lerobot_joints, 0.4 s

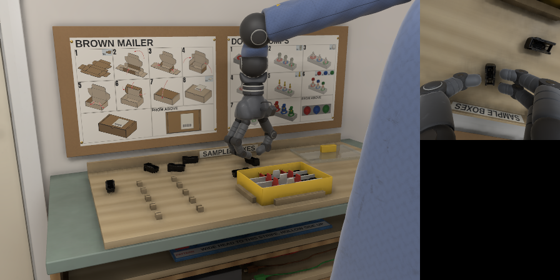R joints 121 26 -122 98 -69 25 60, 803 -138 41, -1 1 -100, -14 99 1, 33, tips 0 -28 159, 15 27 160, -15 27 160. Torso joints 483. Base. Camera -125 426 364, 88 -41 -25, -42 -91 -1
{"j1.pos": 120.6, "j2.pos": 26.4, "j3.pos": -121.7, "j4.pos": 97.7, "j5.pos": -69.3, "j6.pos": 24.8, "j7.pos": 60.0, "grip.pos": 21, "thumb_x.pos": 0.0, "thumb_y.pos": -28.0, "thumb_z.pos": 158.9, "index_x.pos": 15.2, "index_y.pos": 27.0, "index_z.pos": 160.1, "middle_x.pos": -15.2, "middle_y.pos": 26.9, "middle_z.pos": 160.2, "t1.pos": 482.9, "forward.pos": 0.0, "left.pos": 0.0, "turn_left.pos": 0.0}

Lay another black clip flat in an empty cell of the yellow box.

{"j1.pos": 120.2, "j2.pos": 26.2, "j3.pos": -121.9, "j4.pos": 97.9, "j5.pos": -69.1, "j6.pos": 24.3, "j7.pos": 59.1, "grip.pos": 12, "thumb_x.pos": 0.0, "thumb_y.pos": -21.1, "thumb_z.pos": 158.9, "index_x.pos": 15.2, "index_y.pos": 18.4, "index_z.pos": 160.1, "middle_x.pos": -15.2, "middle_y.pos": 18.3, "middle_z.pos": 160.2, "t1.pos": 482.9, "forward.pos": -0.1, "left.pos": 0.2, "turn_left.pos": 0.0}
